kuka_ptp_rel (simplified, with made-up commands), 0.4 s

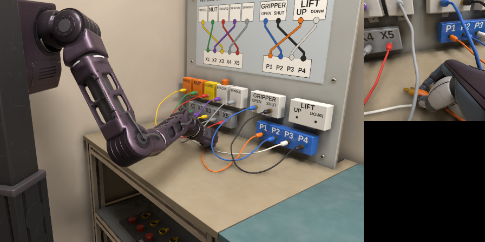R joints -19 29 21 104 10 -44 85, 416 -437 11, 64 21 -74, 31 -95 0, 3, tips 14 27 105, 13 50 106, 6 37 58, -8 34 52, -18 33 48. Torso joints 739. Base. Camera -652 -627 408, 93 25 -28, 26 -97 1

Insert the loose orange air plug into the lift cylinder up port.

PTP_REL {A1 -0.04, A2 0.06, A3 0.09, A4 0.38, A5 0.06, A6 -0.37, A7 0.02}
GRIP(0.2)
SET_thumb({thumb_x -0.3, thumb_y -6.8, thumb_z 2.8})
SET_index({index_x -1.1, index_y 6.3, index_z 3.1})
SET_middle({middle_x 0.0, middle_y 0.1, middle_z -3.0})
SET_ring({ring_x 0.1, ring_y -0.1, ring_z -2.2})
SET_little({little_x -0.2, little_y 0.0, little_z -1.2})
